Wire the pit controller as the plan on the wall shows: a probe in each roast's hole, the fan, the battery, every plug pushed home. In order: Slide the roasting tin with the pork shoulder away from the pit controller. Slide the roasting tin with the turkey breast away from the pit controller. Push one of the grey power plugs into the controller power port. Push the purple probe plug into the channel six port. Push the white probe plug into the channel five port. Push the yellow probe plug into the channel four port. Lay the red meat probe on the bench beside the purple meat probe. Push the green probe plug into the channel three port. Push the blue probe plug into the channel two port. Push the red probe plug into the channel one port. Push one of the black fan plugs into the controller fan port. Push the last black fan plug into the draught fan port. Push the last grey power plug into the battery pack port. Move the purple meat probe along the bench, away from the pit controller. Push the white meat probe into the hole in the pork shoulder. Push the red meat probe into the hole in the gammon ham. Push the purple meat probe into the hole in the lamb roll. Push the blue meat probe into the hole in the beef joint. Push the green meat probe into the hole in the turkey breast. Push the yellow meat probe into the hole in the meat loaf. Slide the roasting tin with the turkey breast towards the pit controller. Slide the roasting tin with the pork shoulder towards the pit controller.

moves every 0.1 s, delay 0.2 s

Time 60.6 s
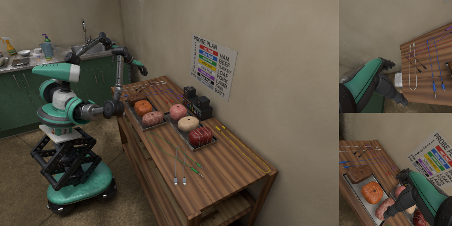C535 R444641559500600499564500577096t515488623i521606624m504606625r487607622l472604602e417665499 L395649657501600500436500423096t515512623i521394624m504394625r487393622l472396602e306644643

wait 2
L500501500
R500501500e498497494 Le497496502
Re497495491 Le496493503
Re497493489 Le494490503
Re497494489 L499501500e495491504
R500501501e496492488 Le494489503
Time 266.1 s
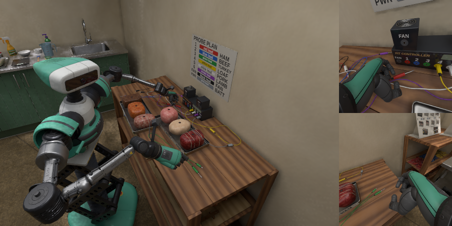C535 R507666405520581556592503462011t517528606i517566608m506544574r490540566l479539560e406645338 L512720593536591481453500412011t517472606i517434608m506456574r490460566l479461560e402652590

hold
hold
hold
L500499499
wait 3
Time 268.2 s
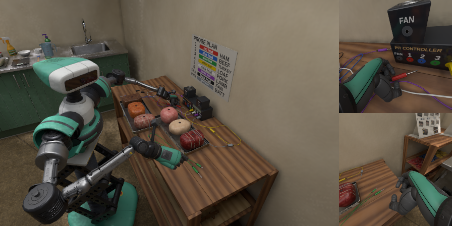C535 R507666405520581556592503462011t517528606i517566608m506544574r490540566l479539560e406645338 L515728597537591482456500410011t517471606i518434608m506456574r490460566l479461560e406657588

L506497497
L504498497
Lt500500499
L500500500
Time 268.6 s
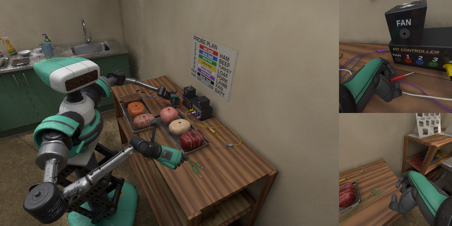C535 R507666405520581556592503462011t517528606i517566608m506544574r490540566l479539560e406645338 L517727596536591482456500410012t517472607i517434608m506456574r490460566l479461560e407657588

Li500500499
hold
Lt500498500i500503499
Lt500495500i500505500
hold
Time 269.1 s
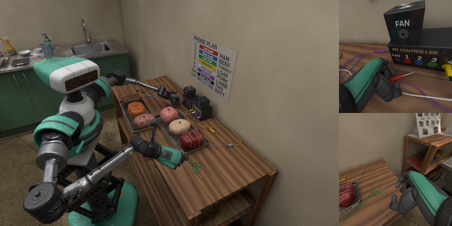C535 R507666405520581556592503462011t517528606i517566608m506544574r490540566l479539560e406645338 L517727596537591482456500410011t517472606i518434607m506456574r490460566l479461560e407658588

Li501504500
Li501505500
Lt500499500
Lt500498500i500505500
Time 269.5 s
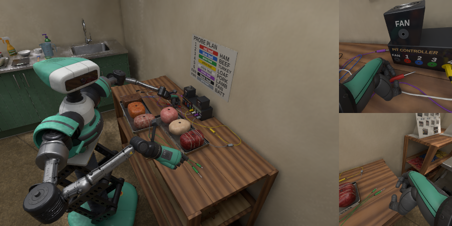C535 R507666405520581556592503462011t517528606i517566608m506544574r490540566l479539560e406645338 L517727596536591482456500410004t517467606i518439608m507456574r490460566l479461560e407658588

Lt500497500i499500500
Lt501496498i501504498
Lt502487493i503513492m500500497r500500498l500499498
Lt503479486i505521485r500500497l501500497
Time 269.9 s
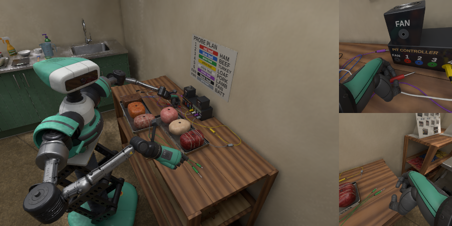C535 R507666405520581556592503462011t517528606i517566608m506544574r490540566l479539560e406645338 L517727596537591482456500410001t517466606i518442608m507456574r490460566l479461560e407658588

Lt503476484i506523483m500500497l501499497
Lt502479486i505521485m500500497r500500497l501499497
Lt502483490i504517489m500500497r500500497
L500498500t501487493i503513492m500500497l500500498
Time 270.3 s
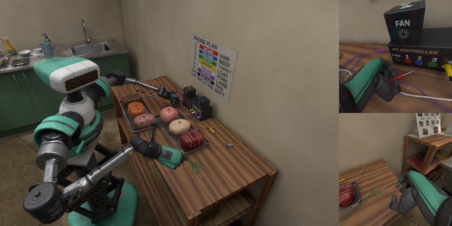C535 R507666405520581556592503462011t517528606i517566608m506544574r490540566l479539560e406645338 L517727596536591482456500410000t518465606i518443608m507456571r490460563l479460557e407658588

L500492500t501489493m500500497r500500497l500500498
L500485500i503512492m500500497l500500498
L500481500
L500482500i503512493m500500497r500499498l500499498
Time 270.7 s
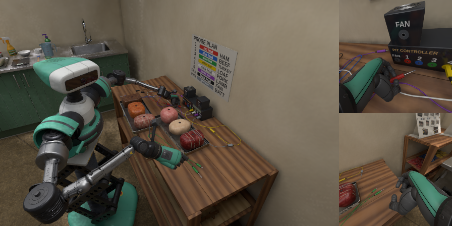C535 R507666405520581556592503462011t517528606i517566608m506544574r490540566l479539560e406645338 L517726596537591482456500410001t518465607i518443608m507456567r490460559l479460554e406657588

L500488500
hold
Lm500499498r499499499l500499499
hold
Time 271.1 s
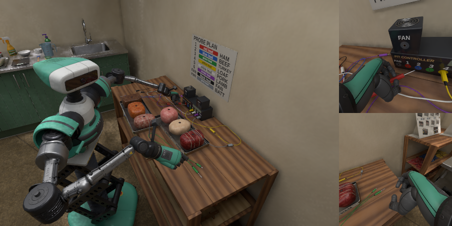C535 R507666405520581556592503462011t517528606i517566608m506544574r490540566l479539560e406645338 L517720596537591482456500410001t518465606i518443608m507456564r491459557l479459552e405655588

hold
Lr500498499
L498500506500502500500
L494500517500506500500
L490500527501509500500
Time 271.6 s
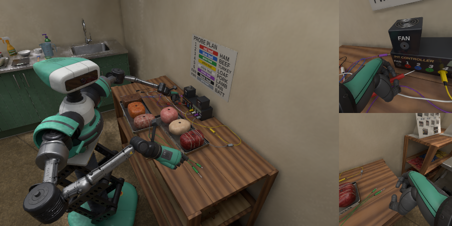C535 R507666405520581556592503462011t517528606i517566608m506544574r490540566l479539560e406645338 L517720596537591482456500410001t518465606i518443608m507455562r490457556l478458551e405655589

L488499532501510501500t501487493i503513492
L488499533500511501500
L488499534500511501500
L489500534500511500500
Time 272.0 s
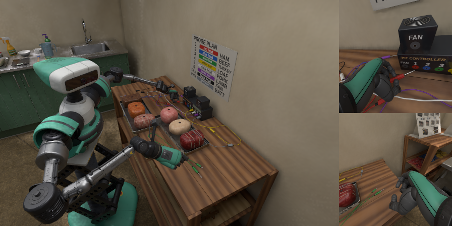C535 R507666405520581556592503462011t517528606i517566608m506544574r490540566l479539560e406645338 L513720607533592478445500417001t518465606i518443608m507455562r490457556l478458551e401652590

L489499534501511500500t501484491i503515490
L489499534501511500500t501482489i504517488
L489501533501511500500t502480487i505519486
L490507527500508500500t501482489i503518488
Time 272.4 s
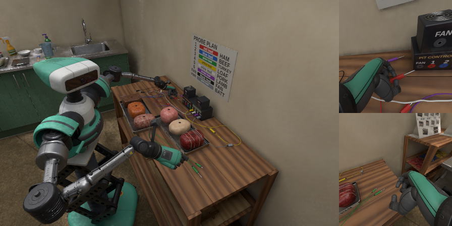C535 R507666405520581556592503462011t517528606i517566608m506544574r490540566l479539560e406645338 L508720620529592474433500426001t518465606i519443608m507455562r490457556l478458551e400652590

L494513517500504500500t502480487i505520486
L497516508t502478485i505521484
L499516503t503475483i506523481
L499511501501500500500t502479486i505520485l500500499
